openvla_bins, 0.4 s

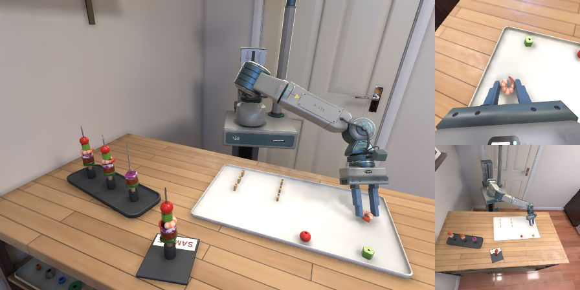R 405 181 676, 1 99 -17, -100 0 -6, 33. Camera 471, 3 -91 -42

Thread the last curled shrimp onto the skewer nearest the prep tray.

88 84 111 128 133 131 74
